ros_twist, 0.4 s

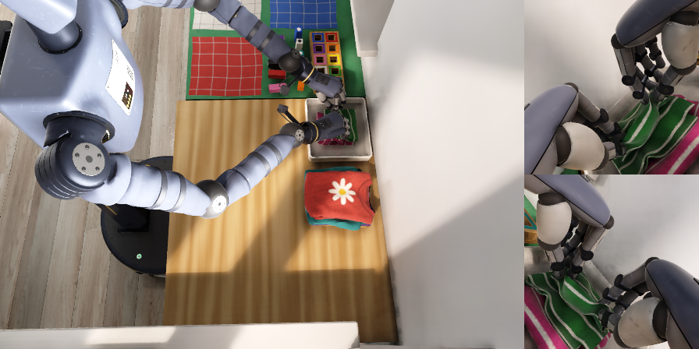R 666 80 820, 42 13 -90, 79 44 43, 0, tips 19 46 121, 25 59 126, 4 56 125, -13 50 122, -27 52 109. L 671 160 811, 38 -27 -88, -80 38 -46, 0, tips 15 -38 125, 22 -51 126, 3 -48 125, -13 -46 122, -28 -49 109. Base. Camera 403 -534 1985, 2 37 -93, 100 -3 1

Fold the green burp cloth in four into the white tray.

right_twist: {linear: {x: 0.010, y: 0.001, z: 0.003}, angular: {x: 0.00, y: -0.05, z: 0.00}}
right_gripper: {position: 0.000}
right_thumb: {thumb_x: 0.000, thumb_y: 0.000, thumb_z: 0.000}
right_index: {index_x: 0.000, index_y: 0.000, index_z: 0.000}
right_middle: {middle_x: 0.000, middle_y: 0.000, middle_z: 0.000}
right_ring: {ring_x: 0.000, ring_y: 0.000, ring_z: 0.000}
right_little: {little_x: 0.000, little_y: 0.000, little_z: 0.000}
left_twist: {linear: {x: 0.009, y: 0.000, z: 0.001}, angular: {x: 0.00, y: -0.05, z: 0.00}}
left_gripper: {position: 0.000}
left_thumb: {thumb_x: 0.000, thumb_y: 0.000, thumb_z: 0.000}
left_index: {index_x: 0.000, index_y: 0.000, index_z: 0.000}
left_middle: {middle_x: 0.000, middle_y: 0.000, middle_z: 0.000}
left_ring: {ring_x: 0.000, ring_y: 0.000, ring_z: 0.000}
left_little: {little_x: 0.000, little_y: 0.000, little_z: 0.000}
cmd_vel: {linear: {x: 0.000, y: 0.000}, angular: {z: 0.000}}
